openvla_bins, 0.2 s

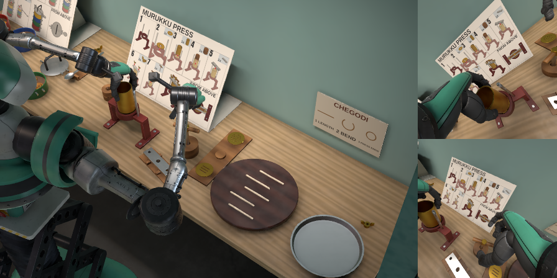R -92 -95 1746, -31 50 81, 46 -67 59, 43, tips 15 7 120, 15 87 120, 6 43 74, -10 40 66, -22 39 60. L -274 -154 1864, 3 67 74, -62 59 -52, 52, tips 16 -13 125, 24 -79 126, 6 -80 126, -10 -43 56, -22 -42 51. Base. Camera 1445, -4 -67 -74

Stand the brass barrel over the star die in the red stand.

128 128 128 128 128 128 115 128 128 128 128 128 128 128 128 128 128 128 128 128 128 128 129 133 134 128 128 128 97 128 128 128 128 128 128 128 128 128 128 128 128 128 128 128 128 128 128
